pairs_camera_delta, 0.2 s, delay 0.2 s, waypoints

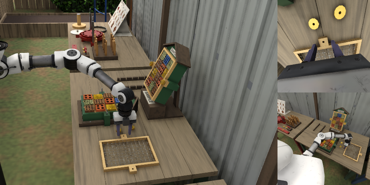R -77 208 1470, -7 86 51, 97 -6 24, 48. Base. Camera 1730, 6 -86 -51

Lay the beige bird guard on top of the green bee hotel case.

position x=-2 y=+25 z=+14 | base forward=+0 left=+0 turn_left=+0.0
